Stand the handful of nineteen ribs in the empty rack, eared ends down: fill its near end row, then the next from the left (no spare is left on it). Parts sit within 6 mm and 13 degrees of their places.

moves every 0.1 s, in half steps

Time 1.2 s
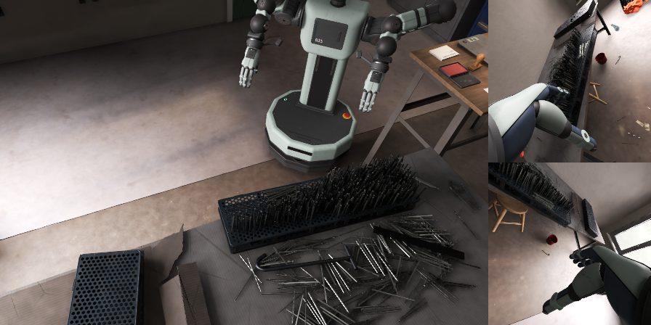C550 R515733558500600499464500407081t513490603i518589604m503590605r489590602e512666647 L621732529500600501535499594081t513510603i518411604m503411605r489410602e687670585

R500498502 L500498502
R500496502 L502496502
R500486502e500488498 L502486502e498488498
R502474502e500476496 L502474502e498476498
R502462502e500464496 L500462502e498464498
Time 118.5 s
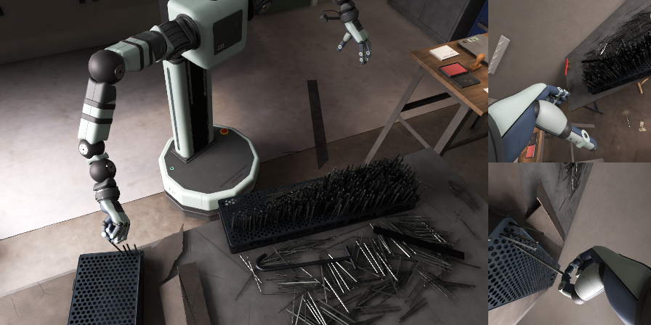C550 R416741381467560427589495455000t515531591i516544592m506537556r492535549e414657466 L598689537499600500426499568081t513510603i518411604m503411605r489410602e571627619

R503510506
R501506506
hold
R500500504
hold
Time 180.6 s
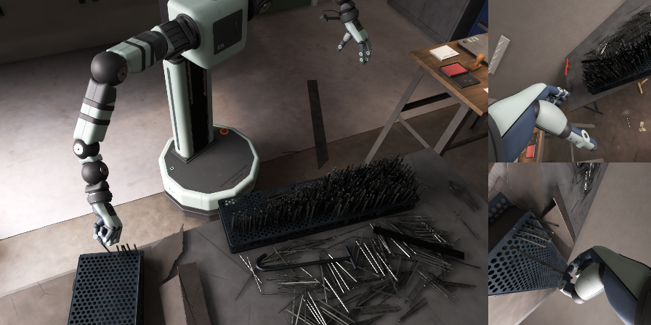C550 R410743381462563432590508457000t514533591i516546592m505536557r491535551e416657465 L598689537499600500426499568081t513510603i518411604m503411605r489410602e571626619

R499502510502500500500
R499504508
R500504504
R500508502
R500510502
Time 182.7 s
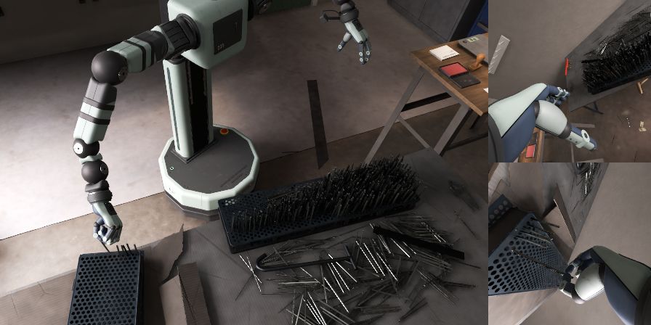C550 R409743381462564433590508457000t514533590i516546592m505536557r491535551e416657465 L598689537499600500426499568081t513510603i518411604m503411605r489410602e571626619

hold
hold
R500496504
hold
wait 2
R500498500500500498500
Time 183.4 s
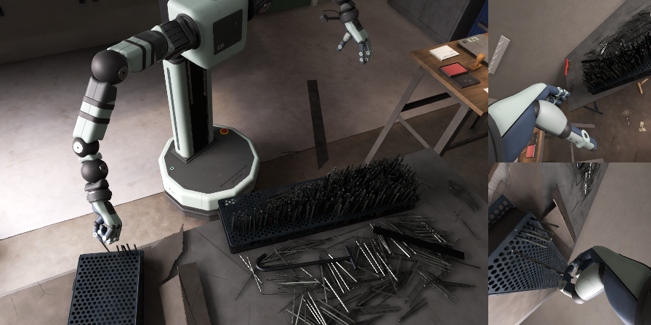C550 R409743382462564433590508457000t514533590i516546592m505536557r491535551e416656465 L598689537499600500426499568081t513510603i518411604m503411605r489410602e571626619

R498498500500500496500
R498500502499500494500
R496500504499502494500
R496498502499502494500
R498498502499500494500
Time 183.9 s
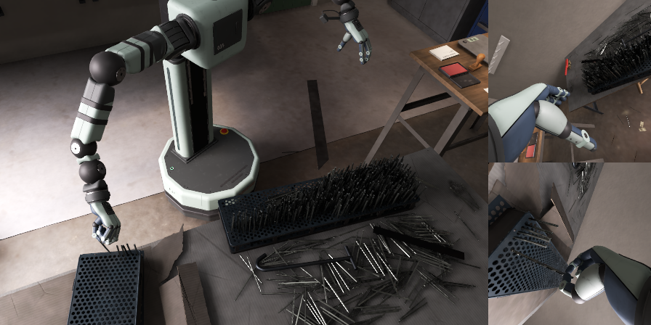C550 R409743381464565433590504456000t514533590i516546592m505536557r491535551e414658466 L598689537499600500426499568081t513510603i518411604m503411605r489410602e571626619

R498498502499500494500
R496498502501502494500
R496498502501502492500
R498500502499500494500
R498500502499500494500
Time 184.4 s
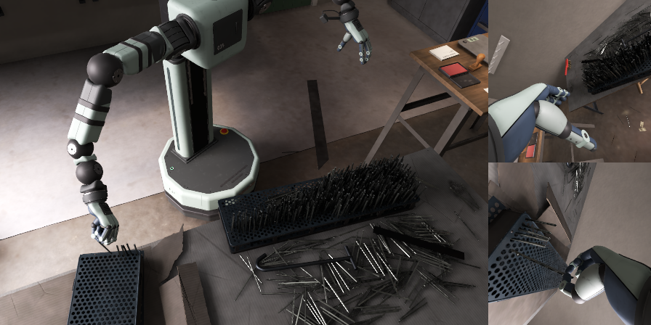C550 R408743381468567433590499456000t514533590i516546592m505536557r491535551e412660466 L598689537499600500426499568081t513510603i518411604m503411605r489410602e571626619

R498500502499500494500
R496498502499502494500
R496498502499502494500
R498498502501500494500
R498498502501500494500
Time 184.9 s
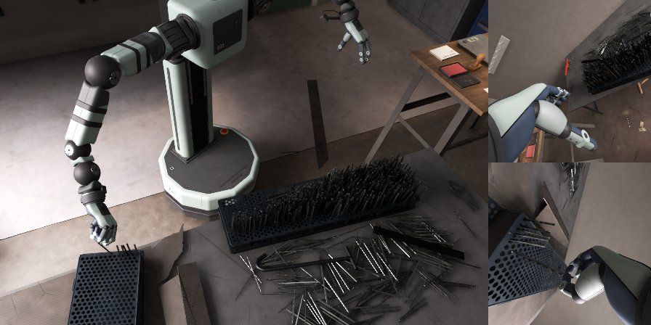C550 R407744381471568433589494455000t514533590i516546592m505536557r491535551e410662467 L598689537499600500426499568081t513510603i518411604m503411605r489410602e571626619

hold
hold
hold
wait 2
R500504504
R499508506498502498500
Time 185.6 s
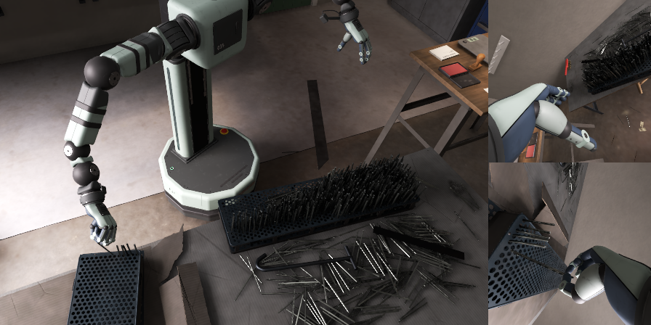C550 R407745381472569433589492455000t514533590i516546592m505536557r491535551e409663467 L598689537499600500426499568081t513510603i518411604m503411605r489410602e571626619

R499512506
R500512504t502502499
R500510502
R500506502
hold
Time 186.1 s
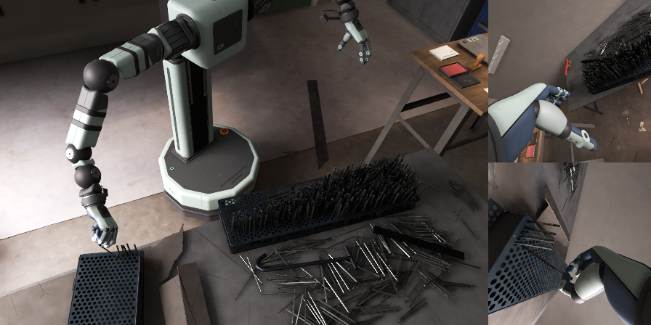C550 R407748381472569433588491454000t516533590i516546592m505536557r491535551e408665467 L598689537499600500426499568081t513510603i518411604m503411605r489410602e571626619

hold
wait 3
R500492502
R500486502
R498484502
R496484502
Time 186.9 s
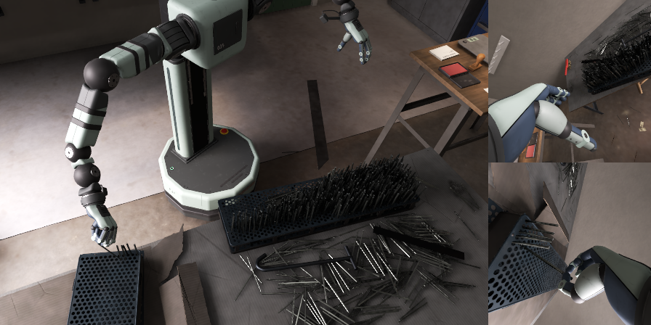C550 R407746381472569433588491454000t516533590i516546592m505536557r491535551e409664467 L598689537499600500426499568081t513510603i518411604m503411605r489410602e571626619

R494486501
R492488499
R490490499
R490492501
R494496501
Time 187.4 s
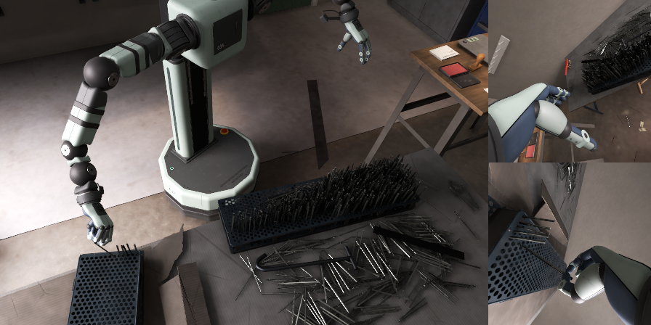C550 R405743381472569433588491454000t516533590i516546592m505536557r491535551e409663467 L598689537499600500426499568081t513510603i518411604m503411605r489410602e571626619

Rt499502499i500497498
R498496502
hold
R500496502
hold
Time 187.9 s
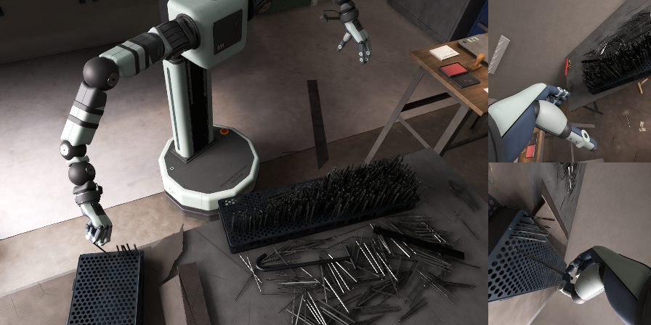C550 R405743381472569433588491454000t515532591i516545591m505536557r491535551e409663468 L598689537499600500426499568081t513510603i518411604m503411605r489410602e571626619

hold
R501498508502498502500
R505498513
R507498515502498504500
R507500515
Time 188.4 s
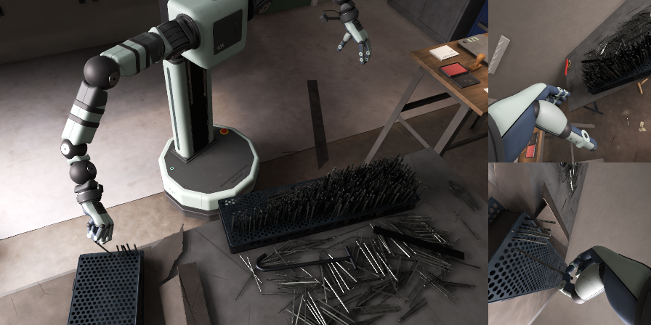C550 R405744382472569433589493455000t515532591i516545591m505536557r491535551e410662467 L598689537499600500426499568081t513510603i518411604m503411605r489410602e571627619

R505498515502498504500
R505500515
hold
hold
hold
hold
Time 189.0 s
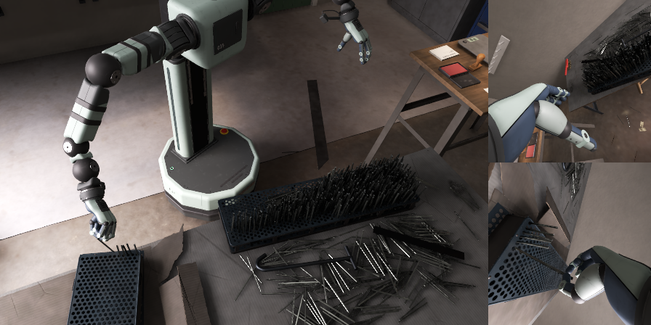C550 R406744384471569434589495456000t515532591i516545591m505536557r491535551e411660467 L598689537499600500426499568081t513510603i518411604m503411605r489410602e571626619

hold
R500500500
R500504498
R500508496
R501508494
R503506494
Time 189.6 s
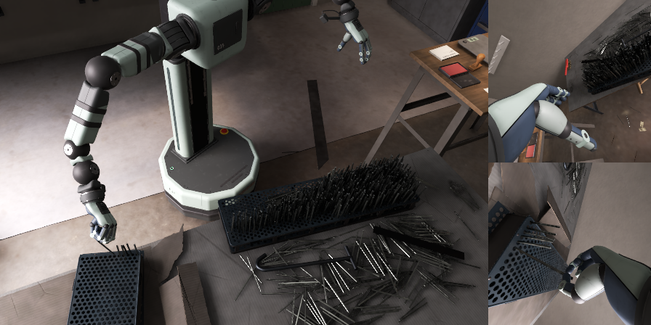C550 R406746383471569434589495456000t515532591i516545591m505536557r491535551e410662467 L598689537499600500426499568081t513510603i518411604m503411605r489410602e571626619

R503506494
R502504498
R500502502
R500500504
hold
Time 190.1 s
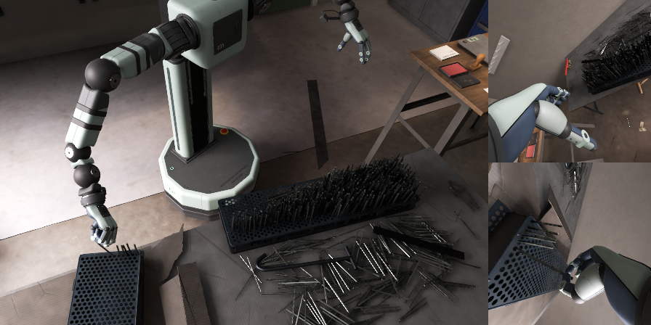C550 R407747382471569434589495456000t515532591i516545591m505536557r491535551e410664467 L598689537499600500426499568081t513510603i518411604m503411605r489410602e571626619

R500498504
hold
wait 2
R502498502500500502500e496498504
hold
R502498504500500502500
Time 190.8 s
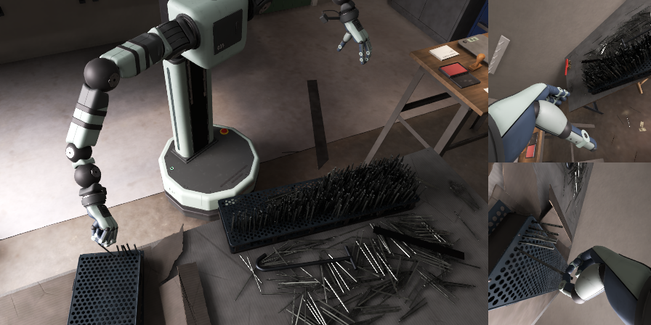C550 R407747382470569434589496455000t515532591i516545591m505536557r491535551e409664467 L598689537499600500426499568081t513510603i518411604m503411605r489410602e571626619

R502496504500500502500
R504496502500500504500
Ri500498500
R502498504500500502500
R502498504500500502500
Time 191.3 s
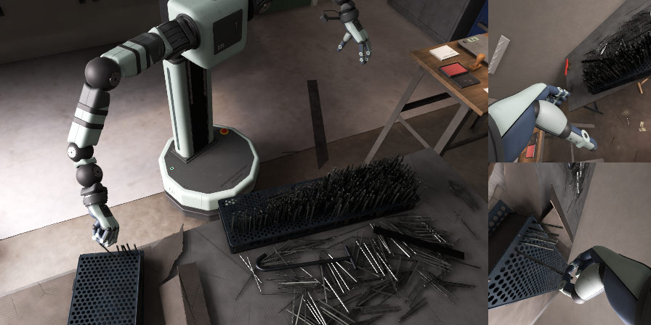C550 R407747382469568434590498456000t515532591i516545592m505536557r491535551e410663467 L598689537499600500426499568081t513510603i518411604m503411605r489410602e571626619

hold
R502496502500500502500
R502498502500500504500
R504498502
hold
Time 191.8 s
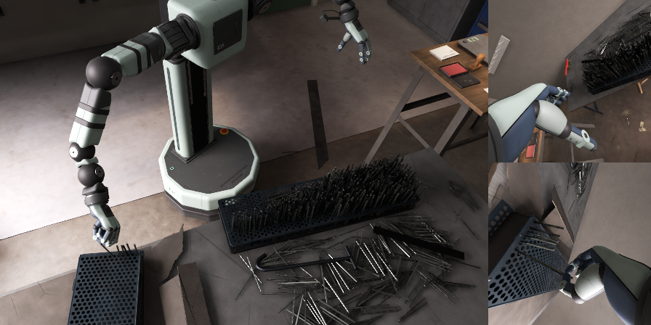C550 R408747382467567434590500455000t515532591i516545592m505536557r491535551e411662466 L598689537499600500426499568081t513510603i518411604m503411605r489410602e571626619

R502498504500500502500
R502498504
R502498504498500504500
R502496502
R504496502500500502500
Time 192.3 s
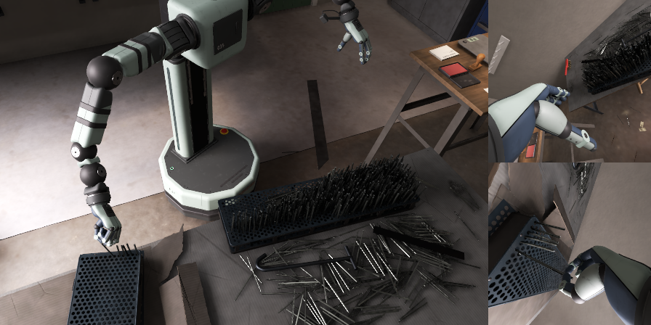C550 R409747382466566433590502456000t515532591i516545592m505536557r491535551e412662466 L598689537499600500426499568081t513510603i518411604m503411605r489410602e571626619

R504498504500500502500
hold
R502498504500500502500
R502496502500500504500
Rt500503499i501497498
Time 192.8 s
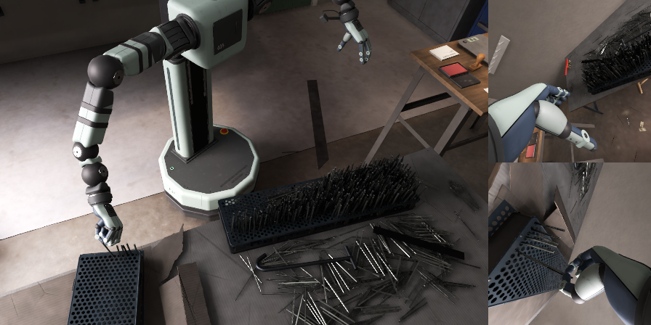C550 R409747383464565433589504455000t515532591i516545592m505536557r491535551e413661466 L598689537499600500426499568081t513510603i518411604m503411605r489410602e571626619

R502498502500500502500
R504500504500500502500
R504502504
R502506504
R500510504
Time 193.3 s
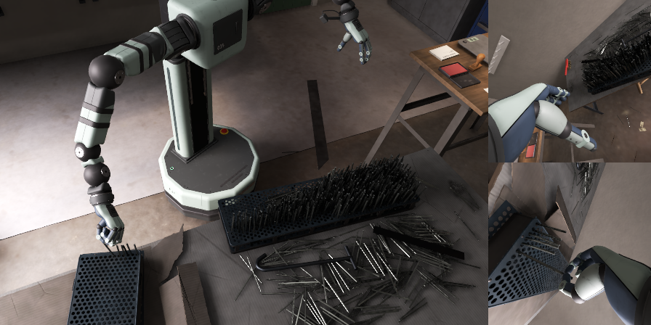C550 R410748383463565433589505456000t514532591i516545592m505537557r491535551e413661466 L598689537499600500426499568081t513510603i518411604m503411605r489410602e571626619

R500512504
R500510504
hold
R500500502
hold
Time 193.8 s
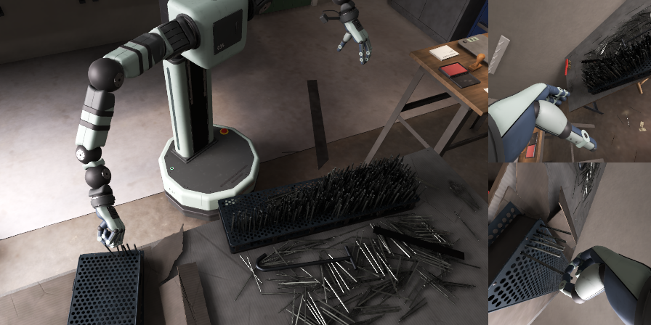C550 R410751383463565433589505455000t514532591i516545592m505537557r491535551e413663466 L598689537499600500426499568081t513510603i518411604m503411605r489410602e571626619

hold
hold
R499502506496500502500
R501506510492500501500
R501508514490500501500
R501508514490500501500
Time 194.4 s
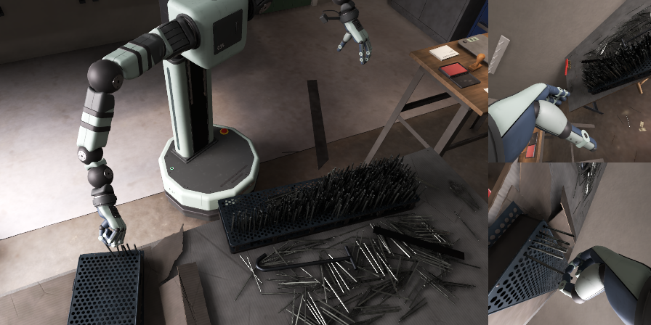C550 R410753385463561430589503455000t514532591i516545592m505537557r491535551e412664466 L598689537499600500426499568081t513510603i518411604m503411605r489410602e571626619

R501508512490500501500
R501508510490500501500
R501506510492500501500
R501504510494500501500t501502499i500498499
R501502508496500502500t500501500i500499500
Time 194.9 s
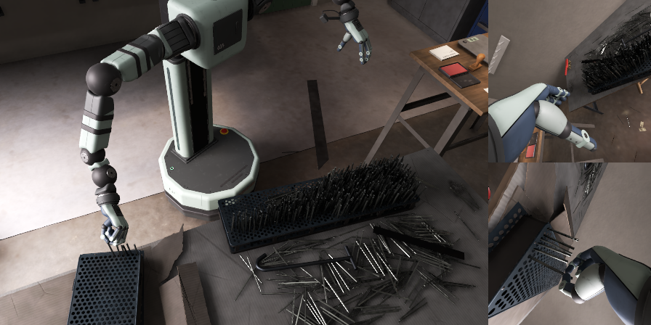C550 R410755387462555426589501455000t514532591i516545592m505537557r491535551e410667466 L598689537499600500426499568081t513510603i518411604m503411605r489410602e571626619

Rt500499500i500501500
R500498502
Rt500498500i500502500
Rt500496500i499504500m500500502r500499502
Rt500493500i499507500m500500503r500499503
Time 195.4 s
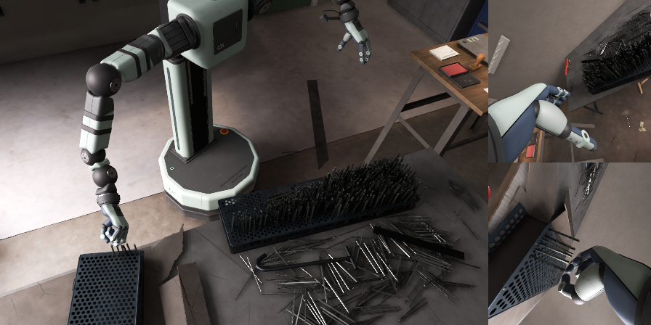C550 R410755387462555426589501455000t514530591i516548592m505536558r492534551e409668466 L598689537499600500426499568081t513510603i518411604m503411605r489410602e571626619

Ri499507500m500500504r500499504
hold
Rm500500502r500500502
hold
R500498502
hold
R500494502
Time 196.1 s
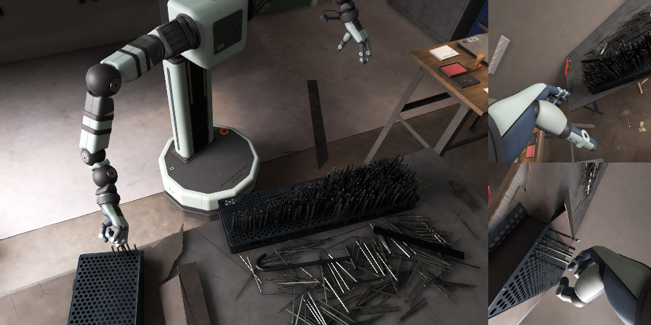C550 R410755387462555426589501455008t514525591i515554592m505536562r492534555e409668466 L598689537499600500426499568081t513510603i518411604m503411605r489410602e571626619

R500490502
R500484502
R500480504
hold
R500492502
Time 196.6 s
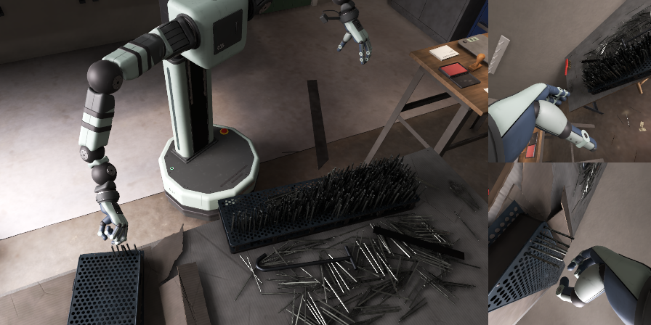C550 R410752387462555426589501455008t514525591i515554592m505536562r492534555e411665466 L598689537499600500426499568081t513510603i518411604m503411605r489410602e571626619

hold
hold
hold
R503480508t500499500i499501500
R510462517t500495500i499505500
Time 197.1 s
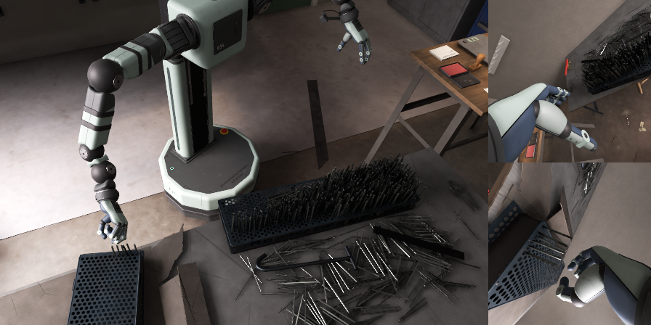C550 R410749387462555426589501455008t514524591i515554592m505536562r492534555e412664466 L598689537499600501426499568081t513510603i518411604m503411605r489410602e571626619

R531448529505504494500t500492501i499508500
R550448541509508489500t499491500i499510500e537426508
R574464549514512483500t498490500i498511499e537428512
R589484553518516480500t499490502i499511503e535442511
R599494554520518478500t499488506i499511507e535450511
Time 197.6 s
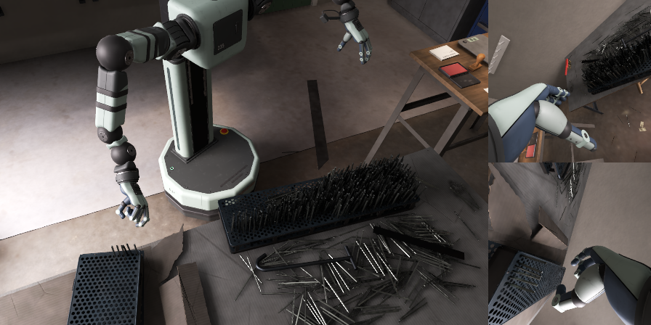C550 R428742399463568436584495446030t513511592i513570593m505536562r492534555e421647467 L598689537499600500426499568081t513510603i518411604m503411605r489410602e571627619

R599496554522518476500i500508506e531458511
R599496554522518476500e529464511
R599496554520518478500e527470509
R599496556520518478500
R597496554520518476500
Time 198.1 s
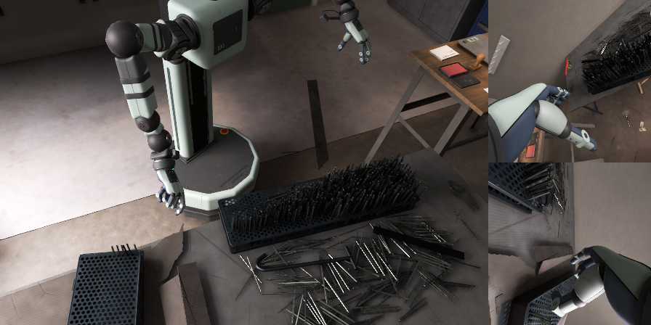C550 R454742413471585456572489432040t512503597i513576598m505536562r492534555e429638470 L598689537499600500426499568081t513510603i518411604m503411605r489410602e571627619

R597498554522518476500
R595498554522518476500
R595498554520518476500e547496497
R595498554520518478500e551498495
R595498552520518478500
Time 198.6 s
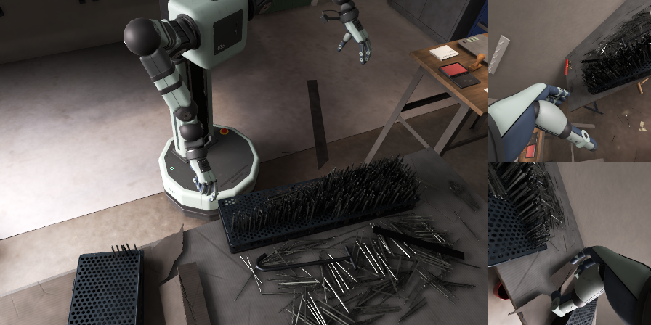C550 R481742427485596477558489419040t512503597i513576598m505536562r492534555e440635469 L598689537499600500426499568081t513510603i518411604m503411605r489410602e571627619

R595498552522520476500
R595500554522520476500
R597500552520518476500
R595510552520518476500
R592524547521520474500
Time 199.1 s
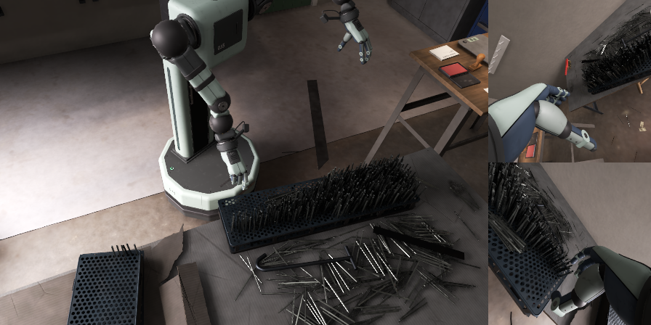C550 R507744440505600497542495409040t512503597i513576598m505536562r492534555e457636470 L599689537499600500426499568081t513510603i518411604m503411605r489410602e571626619

R580548542520520476500
R569568533520518478500
R550576523516514479500
R533572515512510483500
R517552508507506489500
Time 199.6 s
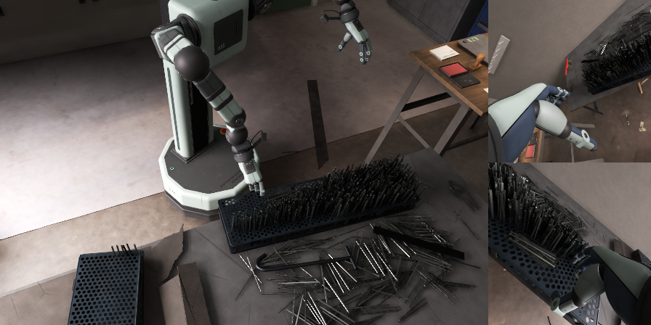C550 R522762447522597509529503404040t512503597i513576598m505536562r492534555e470651466 L599689537499600500426499568081t513510603i518411604m503411605r489410602e571626619

R508530505505504494500
R504514502
R502508502
R500504500500500498500
hold
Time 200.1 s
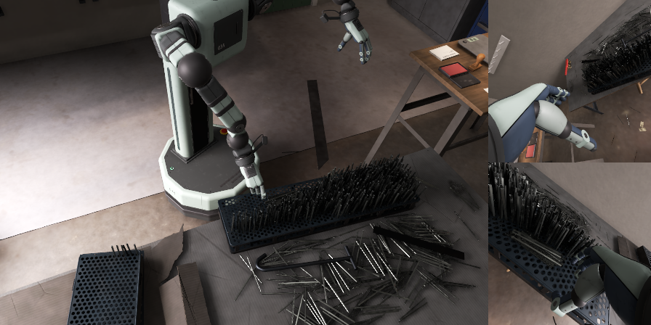C550 R523765448524596510528503404040t512503597i513576598m505536562r492534555e472656465 L599689537499600500426499568081t513510603i518411604m503411605r489410602e571626619

hold
R500498502
hold
hold
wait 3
R496500500
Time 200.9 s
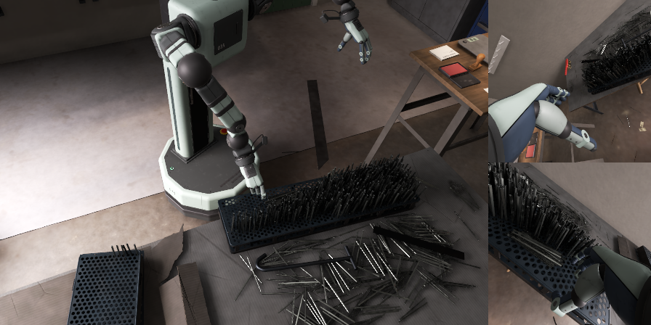C550 R523765448524596510528503404040t512503597i513576598m505536562r492534555e472656465 L599689537499600500426499568081t513510603i518411604m503411605r489410602e571626619

hold
R496500500
hold
hold
R513510513
R528520525500498500500
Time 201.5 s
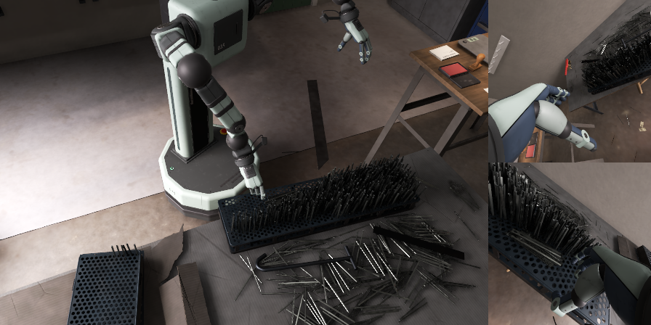C550 R524766448524596510528503404040t512503597i513576598m505536562r492534555e473657465 L598689537499600500426499568081t513510603i518411604m503411605r489410602e571626619

R535524530
R534522525500498500500
R520520518
R509514509
R502508502
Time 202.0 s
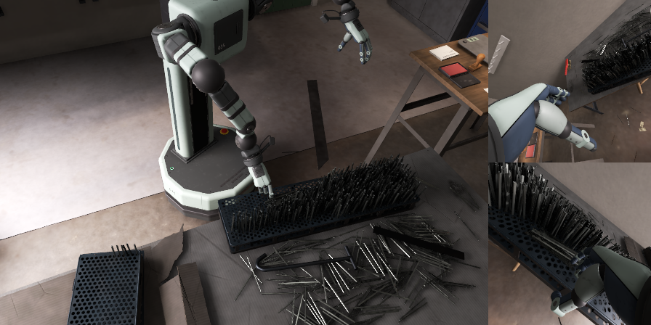C550 R531772454524596511529504405040t512503597i513576598m505536562r492534555e480662467 L599689537499600500426499568081t513510603i518411604m503411605r489410602e571626619

hold
hold
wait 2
R498504502
R498508502
R500508504
